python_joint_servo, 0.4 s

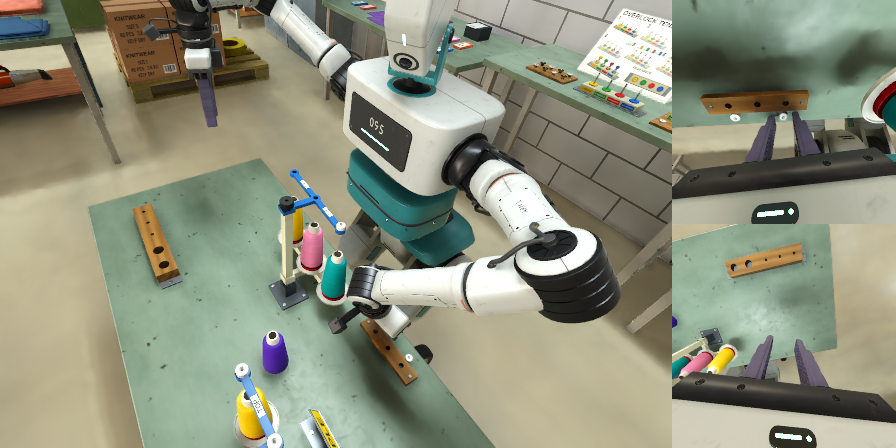R joints 146 54 -125 101 -58 98 59, 409 -309 1048, 0 0 -100, -34 -94 0, 40. L joints -60 133 29 126 -67 57 -121, 238 248 755, -41 -6 -91, 13 -99 1, 31. Torso joints 276. Base. Camera 610 525 1499, -42 -58 -70, -84 53 6
right.servo_j([2.547, 0.946, -2.178, 1.758, -1.016, 1.708, 1.029])
right.gripper.move(0.040)
left.servo_j([-1.047, 2.316, 0.501, 2.196, -1.161, 0.993, -2.112])
left.gripper.move(0.031)
torso.move(0.276)
base.move(0.000, 0.000, 0.000)

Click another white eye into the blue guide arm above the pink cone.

left.servo_j([-1.041, 2.312, 0.497, 2.205, -1.172, 0.987, -2.106])
left.gripper.move(0.000)
